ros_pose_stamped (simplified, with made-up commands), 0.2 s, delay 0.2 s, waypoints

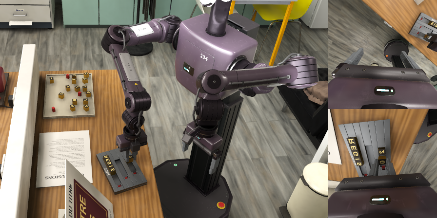R 477 29 878, 0 0 -100, -96 27 0, 21. L 457 334 1126, 0 0 -100, 0 -100 0, 110. Base. Camera 1175 827 2029, -56 -52 -64, -74 67 10
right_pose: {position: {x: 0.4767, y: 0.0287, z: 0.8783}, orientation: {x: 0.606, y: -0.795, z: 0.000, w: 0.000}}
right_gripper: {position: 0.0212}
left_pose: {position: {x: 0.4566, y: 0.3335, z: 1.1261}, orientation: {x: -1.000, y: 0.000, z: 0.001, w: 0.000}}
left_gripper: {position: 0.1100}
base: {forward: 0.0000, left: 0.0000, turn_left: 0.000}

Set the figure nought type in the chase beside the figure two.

right_pose: {position: {x: 0.4762, y: 0.0275, z: 0.8615}, orientation: {x: 0.606, y: -0.795, z: 0.000, w: 0.000}}
right_gripper: {position: 0.0002}
left_pose: {position: {x: 0.4566, y: 0.3341, z: 1.1259}, orientation: {x: -1.000, y: 0.000, z: 0.001, w: 0.001}}
base: {forward: 0.0003, left: 0.0000, turn_left: 0.000}
